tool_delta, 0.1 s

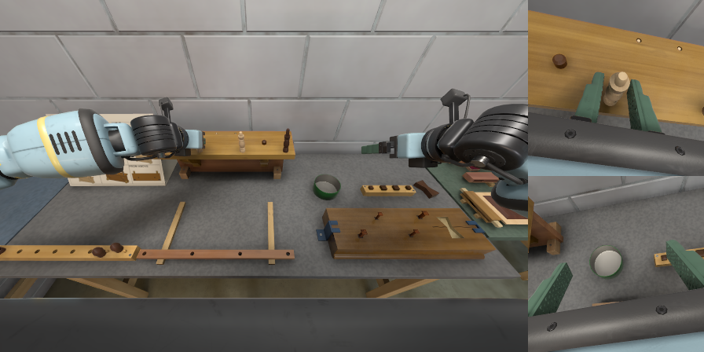R 323 286 364, -6 67 74, 100 0 8, 110. L -219 341 474, 4 62 78, 100 0 -6, 29. Base. Head 0 47. Camera 1400, 0 73 68, 100 0 0

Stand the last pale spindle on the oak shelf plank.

R501500499500500500500 L502500499500500500507 B500500500
